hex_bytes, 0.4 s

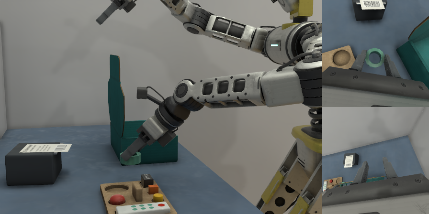R -189 -79 1252, -69 71 -17, -24 0 97, 39. L -72 259 921, -67 71 24, 33 -1 94, 47. Base. Camera 329, 0 16 99, 100 0 0

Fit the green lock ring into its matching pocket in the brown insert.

800800800800800800A4D8425F277D8597F67BBA92800800800
